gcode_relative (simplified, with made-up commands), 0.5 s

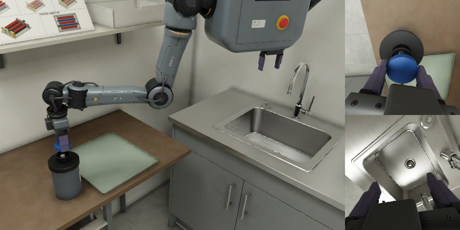R 314 -379 371, 0 0 -100, 0 -100 0, 94. L 122 677 230, 0 0 -100, 99 16 0, 58. Base. Camera -919 668 888, 81 -34 -47, -36 -93 4

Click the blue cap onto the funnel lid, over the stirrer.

T2 G91 G1 X-3.1 Y4.4 Z-5.5 A0.0 B0.0 C0.0 S46.9
